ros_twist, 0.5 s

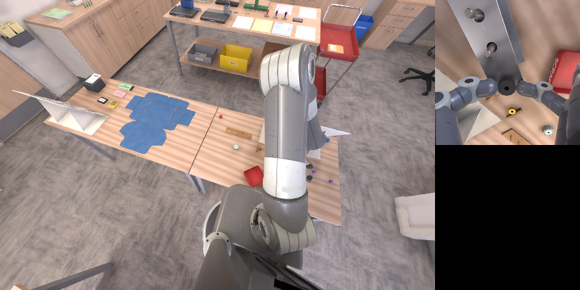R 432 -98 916, 0 0 -100, -72 69 0, 24, tips 0 -26 157, 30 107 171, 0 22 159, -30 114 166. Base. Camera 2 177 1722, 45 15 -88, 31 -95 0

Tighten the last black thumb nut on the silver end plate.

twist: {linear: {x: 0.000, y: -0.001, z: 0.000}, angular: {x: -0.01, y: 0.00, z: 1.98}}
gripper: {position: 0.024}
thumb: {thumb_x: 0.000, thumb_y: 0.000, thumb_z: 0.000}
index: {index_x: 0.000, index_y: 0.000, index_z: 0.000}
middle: {middle_x: 0.000, middle_y: 0.000, middle_z: 0.000}
ring: {ring_x: 0.000, ring_y: 0.000, ring_z: 0.000}
cmd_vel: {linear: {x: 0.000, y: 0.000}, angular: {z: 0.000}}
